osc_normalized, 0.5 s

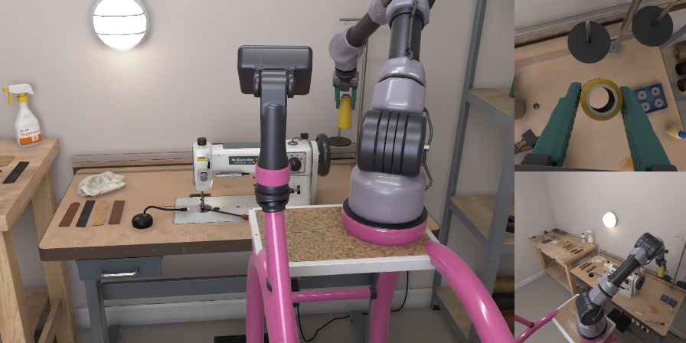R 981 -200 281, 43 -16 -89, -34 -94 0, 41. Camera -789 278 822, 91 -9 -40, -10 -100 0

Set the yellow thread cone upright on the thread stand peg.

[0.465, -0.058, 0.077, 0.000, 0.000, 0.000, 0.07]
